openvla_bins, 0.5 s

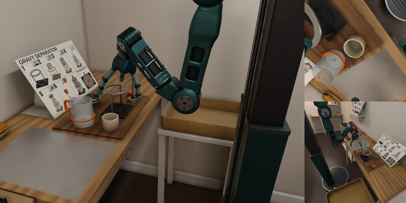R -126 -48 996, -23 81 54, 2 56 -83, 148, tips 0 -84 153, 73 42 153, -73 42 153. Base. Camera 589, 1 -90 -44

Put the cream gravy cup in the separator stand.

128 128 128 128 128 128 255 128 128 128 128 128 128 128 128 128 200 126 116
